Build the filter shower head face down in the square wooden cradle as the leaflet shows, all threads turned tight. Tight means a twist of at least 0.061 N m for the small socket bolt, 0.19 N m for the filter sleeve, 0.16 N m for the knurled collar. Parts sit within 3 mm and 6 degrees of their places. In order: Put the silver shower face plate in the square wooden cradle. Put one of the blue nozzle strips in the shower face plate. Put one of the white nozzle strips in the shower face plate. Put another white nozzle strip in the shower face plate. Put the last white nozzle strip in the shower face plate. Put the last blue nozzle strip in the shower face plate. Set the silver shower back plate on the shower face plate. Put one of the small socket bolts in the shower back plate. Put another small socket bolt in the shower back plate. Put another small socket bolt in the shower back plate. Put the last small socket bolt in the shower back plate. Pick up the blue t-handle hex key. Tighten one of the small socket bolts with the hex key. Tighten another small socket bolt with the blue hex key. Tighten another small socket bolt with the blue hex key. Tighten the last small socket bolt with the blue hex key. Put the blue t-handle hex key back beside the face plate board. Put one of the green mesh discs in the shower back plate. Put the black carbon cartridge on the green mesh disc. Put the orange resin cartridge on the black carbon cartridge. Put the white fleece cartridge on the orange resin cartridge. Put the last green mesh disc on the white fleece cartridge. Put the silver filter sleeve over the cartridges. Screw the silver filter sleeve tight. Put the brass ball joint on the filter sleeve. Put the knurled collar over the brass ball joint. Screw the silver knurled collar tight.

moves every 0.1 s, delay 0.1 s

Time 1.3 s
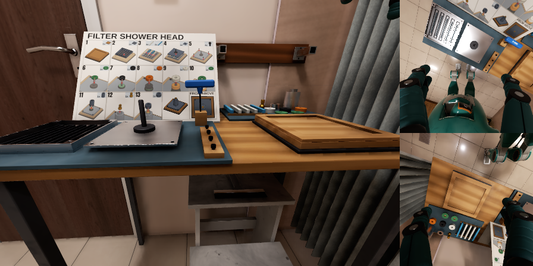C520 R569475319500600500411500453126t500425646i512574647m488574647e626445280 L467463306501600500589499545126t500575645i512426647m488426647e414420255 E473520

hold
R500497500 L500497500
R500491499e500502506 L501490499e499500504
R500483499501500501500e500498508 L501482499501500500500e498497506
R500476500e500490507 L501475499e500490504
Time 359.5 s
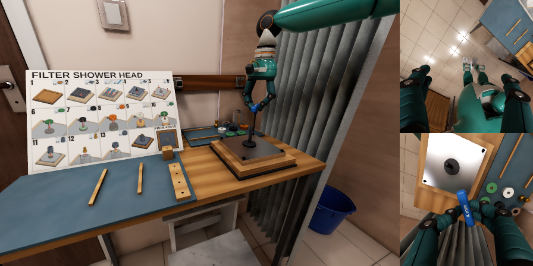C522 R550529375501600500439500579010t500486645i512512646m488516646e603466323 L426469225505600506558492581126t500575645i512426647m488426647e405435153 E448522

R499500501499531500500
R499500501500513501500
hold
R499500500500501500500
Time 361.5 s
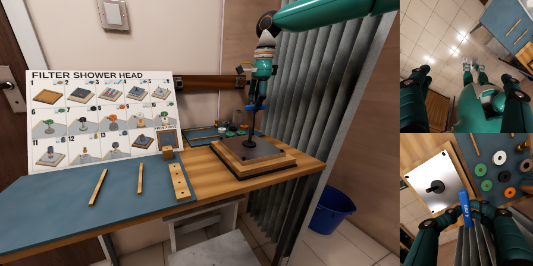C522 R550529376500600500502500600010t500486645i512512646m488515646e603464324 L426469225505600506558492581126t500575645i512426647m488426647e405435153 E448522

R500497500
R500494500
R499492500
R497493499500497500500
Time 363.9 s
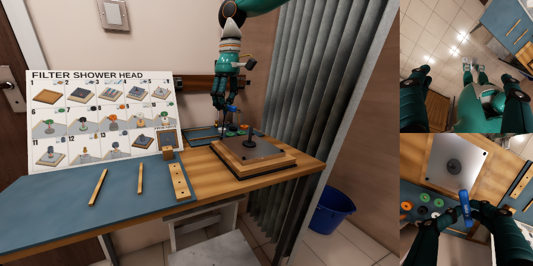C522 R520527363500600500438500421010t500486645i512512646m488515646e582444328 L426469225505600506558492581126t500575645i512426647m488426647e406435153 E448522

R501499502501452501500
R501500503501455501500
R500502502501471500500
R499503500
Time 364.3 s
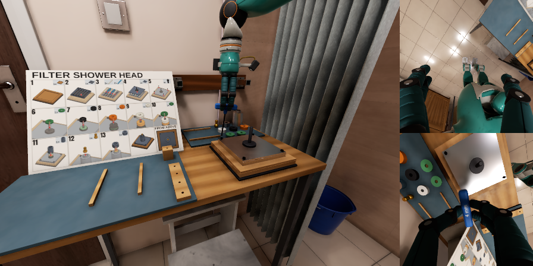C522 R521527364500600500504500400010t500486645i512512646m488515646e582445328 L426469225505600506558492581126t500575645i512426647m488426647e406435153 E448522

R499502500500498500500
R500500500
hold
hold
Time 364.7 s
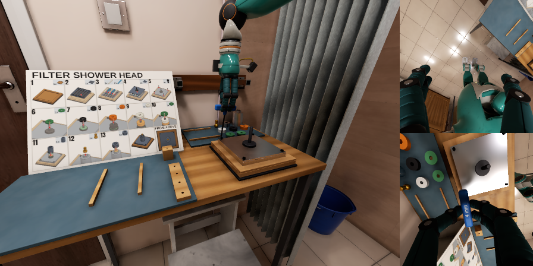C522 R520527365500600500514500401010t500486645i512512646m488515646e582444329 L426469225505600506558492581126t500575645i512426647m488426647e406435153 E448522

R501500499
R501499498
R501500498
R500501499
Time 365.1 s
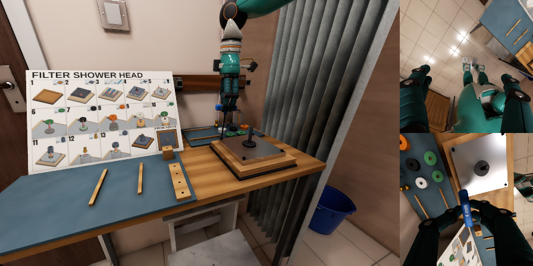C522 R521527364500600500514500401010t500486645i512512646m488515646e582445328 L426469225505600506558492581126t500575645i512426647m488426647e406435153 E448522

R500502500
hold
hold
hold
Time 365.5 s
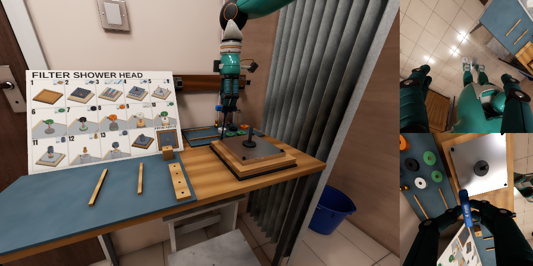C522 R521528364500600500514500401010t500486645i512512646m488515646e582445328 L426469225505600506558492581126t500575645i512426647m488426647e406435153 E448522

R500499501
hold
R500500501
R500501501
R500503500
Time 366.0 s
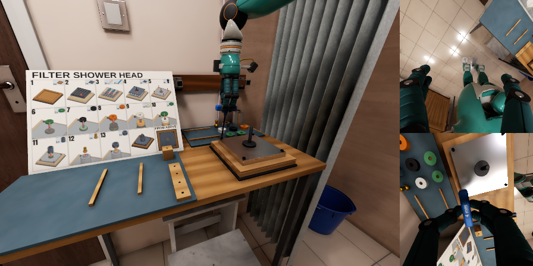C522 R521528364500600500514500401010t500486645i512512646m488515646e582445328 L426469225505600506558492581126t500575645i512426647m488426647e406435153 E448522

R500503500
R500503500
hold
hold
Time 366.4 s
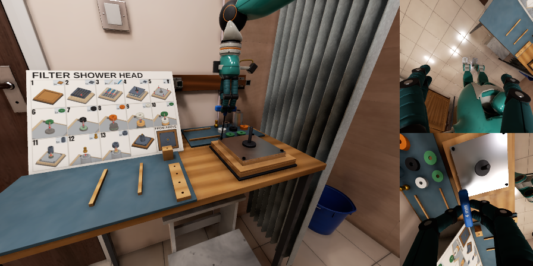C522 R520528364500600501514501401010t500486645i512512646m488515646e582444329 L426469225505600506558492581126t500575645i512426647m488426647e406435153 E448522

R501499500
R501496499
R501495499
R500497499
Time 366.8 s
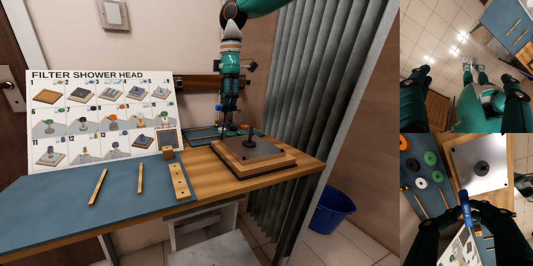C522 R521527364500600500514500401010t500486645i512512646m488515646e582445328 L426469225505600506558492581126t500575645i512426647m488426647e405435153 E448522

R500501499
R500503499
R500502500
hold
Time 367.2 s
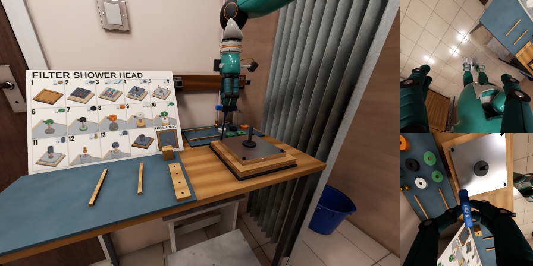C522 R521528364500600500514500401010t500486645i512512646m488515646e583445328 L426469225505600506558492581126t500575645i512426647m488426647e406435153 E448522

hold
R500500501
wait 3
R500501500
hold
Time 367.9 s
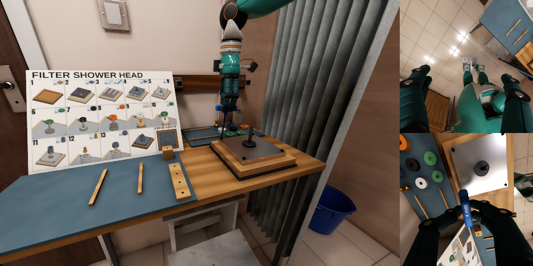C522 R521528364500600500513500401010t500486645i512512646m488515646e582445328 L426469225505600506558492581126t500575645i512426647m488426647e406435153 E448522

R500502500
R500503500
hold
R500501500
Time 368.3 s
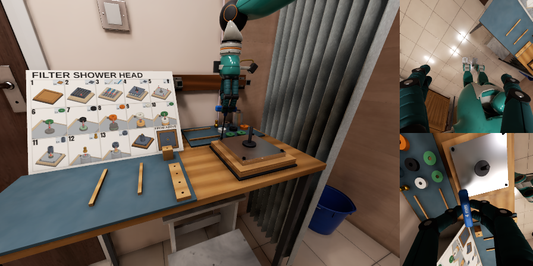C522 R521528364500600500514500401010t500486645i512512646m488515646e582445329 L426469225505600506558492581126t500575645i512426647m488426647e406435153 E448522

hold
hold
R500501500500516500500
R499502499499532500500
R499502498499538500500
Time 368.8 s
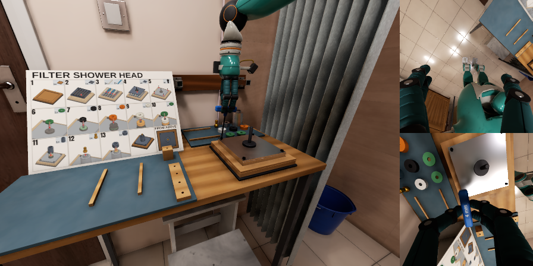C522 R521528364500600501505501400010t500486645i512512646m488515646e582444329 L426469225505600506558492581126t500575645i512426647m488426647e406435153 E448522

R499501499499539499500
R498500499499539500500
R498500499499539500500
R498500499499539500500e499500501
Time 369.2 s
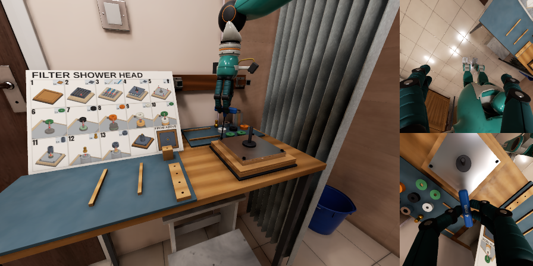C522 R520529364500600500450500413010t500486645i512512646m488515646e581443328 L426469225505600506558492581126t500575645i512426647m488426647e406435153 E448522

R499500500500536499500
R500501500500523500500
hold
R500500500
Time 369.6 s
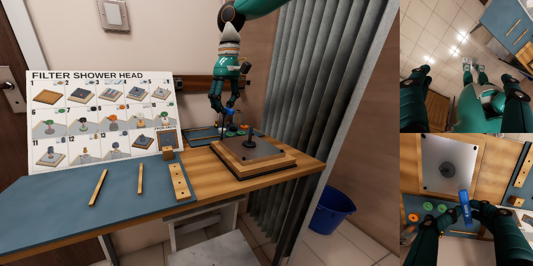C522 R519529363500600500416501446010t500486645i512512646m488515646e580443328 L426469225504600506558492581126t500575645i512426647m488426647e406435153 E448522

hold
R499500500500504500500
R498500500499524500500
R498500500499545499500
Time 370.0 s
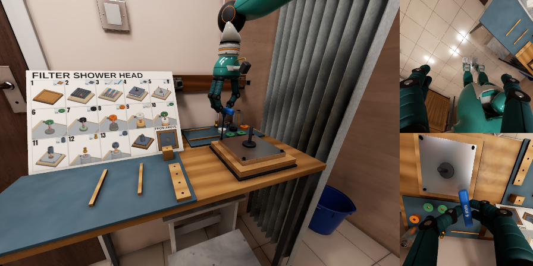C522 R519529363500600500414500449010t500486645i512512646m488515646e580443328 L426469225505600506558492581126t500575645i512426647m488426647e406435153 E448522

R498501501499555499500
R497501501499557500500
R498500502499558500500
R498500502499558500500
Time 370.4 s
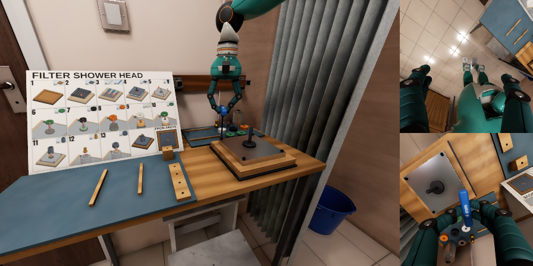C522 R518529364500600500402501520010t500486645i512512646m488515646e577441328 L426469225504600506558492581126t500575645i512426647m488426647e406435153 E448522

R499501503499558500500
R499501503499558500500
R500501503499558500500
R500501502499558500500
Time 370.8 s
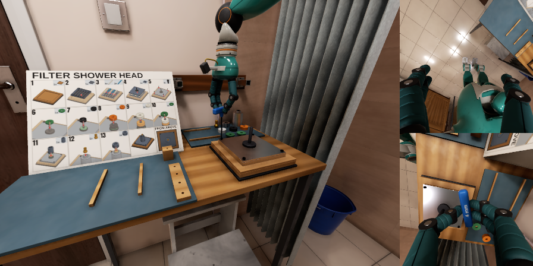C522 R518529365500600500452500588010t500486645i512512646m488515646e574438328 L426469225504600506558492581126t500575645i512426647m488426647e406435153 E448522

R501501502499558500500
R502501502499558499500
R502501502498558499500
R502501501499557500500
